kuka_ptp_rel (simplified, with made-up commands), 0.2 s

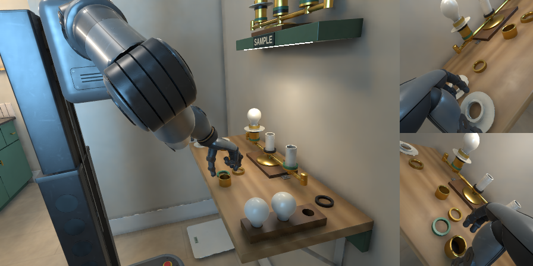R joints 21 70 -82 130 -10 -57 91, 375 -153 60, 0 0 -100, 99 16 0, 63, tips 17 7 123, 27 86 125, 6 86 125, -13 40 66. L joints 11 76 -66 119 0 -30 70, 420 230 35, 0 -1 -100, -93 37 0, 47, tips 17 -3 123, 27 -90 125, 6 -44 75, -13 -40 66. Torso joints 777. Base. Camera 124 -769 421, 26 91 -33, 95 -31 -9

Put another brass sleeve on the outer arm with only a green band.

R: PTP_REL {A1 -0.19, A2 -0.11, A3 -0.06, A4 0.17, A5 -0.46, A6 -0.45, A7 0.18}
L: PTP_REL {A1 -0.21, A2 0.11, A3 0.12, A4 0.11, A5 -0.22, A6 0.06, A7 0.14}
L: GRIP(46.6)
